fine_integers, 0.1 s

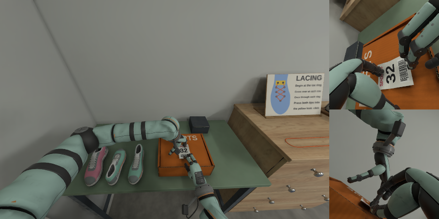R 416 -43 923, 77 36 -53, 54 6 84, 20, tips 13 21 105, 18 54 105, 3 54 105. L 479 -2 913, -7 18 -98, -68 71 17, 81, tips 13 10 103, 18 -89 104, 7 -90 105. Base. Camera 136 13 1404, 81 11 -58, 13 -99 -1
41585,-4256,92264,14668,19131,11842,2031,1283,2123,10488,1795,5390,10544,326,5437,10519,47948,-205,91323,-11540,29017,2988,8060,1277,1016,10297,1756,-8921,10414,664,-9048,10519,0,0,0

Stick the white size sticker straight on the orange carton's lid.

40646,-4466,92436,14672,19144,11848,1696,1252,2463,10452,1797,5382,10545,323,5445,10516,48029,-45,90608,-11610,29094,3426,8060,1269,1036,10404,1786,-8844,10447,364,-9548,10519,16,19,0
